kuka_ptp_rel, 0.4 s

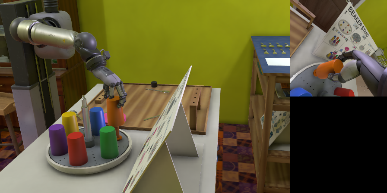R joints 135 70 32 64 -81 -47 16, 532 -551 957, -1 -1 -100, 90 -44 0, 41, tips 13 12 105, 20 66 105, 5 66 105, -9 36 47. Torso joints 724. Base. Camera 863 -1429 1336, -24 90 -37, 97 24 -4

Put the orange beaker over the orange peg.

PTP_REL {A1 -5.05, A2 -0.11, A3 -1.56, A4 0.33, A5 0.99, A6 6.25, A7 1.36}
GRIP(26.4)
